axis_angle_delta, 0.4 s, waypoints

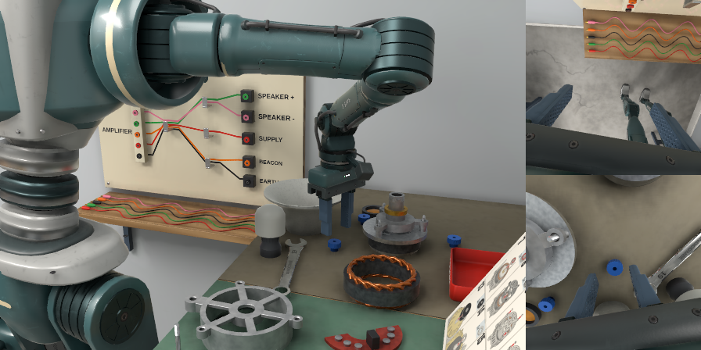R 374 -349 55, 1 -1 -100, -94 34 -1, 44. L 442 372 251, 0 0 -100, 0 -100 0, 110. Base. Camera -543 -737 481, 81 49 -31, 51 -86 -2

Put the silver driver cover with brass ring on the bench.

right position: 5.5 -7.1 10.6; rotation: 0.00 -0.01 -1.00 17.7
left position: 0.0 0.0 0.0
base: 0.0 0.0 0.0
